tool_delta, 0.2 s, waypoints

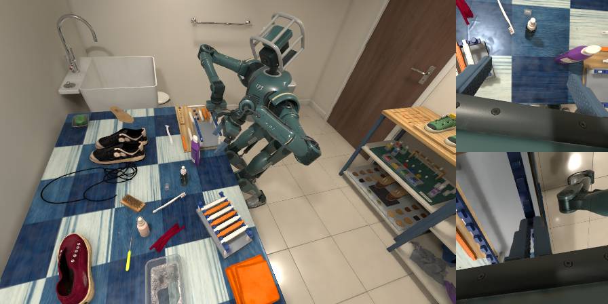R -2 739 1047, 1 100 -1, 96 -1 29, 7. L 10 579 661, -50 86 -6, -10 1 99, 110. Base. Camera 1594, 7 69 72, 100 -10 0

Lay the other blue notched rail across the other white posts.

R501499501500500500493 L500500500 B500500500
